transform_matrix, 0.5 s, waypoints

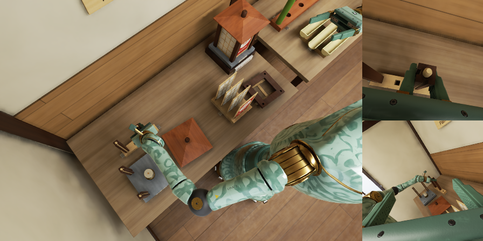R 393 -124 568, 15 99 -7, 92 -17 -35, 110. L 471 635 190, 69 17 -70, 24 -97 1, 24. Base. Camera 132 575 1215, 26 -13 -96, -44 -90 1
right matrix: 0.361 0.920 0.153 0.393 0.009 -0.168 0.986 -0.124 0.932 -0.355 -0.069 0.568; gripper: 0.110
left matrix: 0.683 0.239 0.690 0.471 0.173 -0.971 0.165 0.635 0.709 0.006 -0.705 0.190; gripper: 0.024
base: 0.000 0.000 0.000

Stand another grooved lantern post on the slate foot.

left matrix: 0.685 0.239 0.688 0.469 0.172 -0.971 0.165 0.635 0.708 0.005 -0.707 0.210; gripper: 0.000
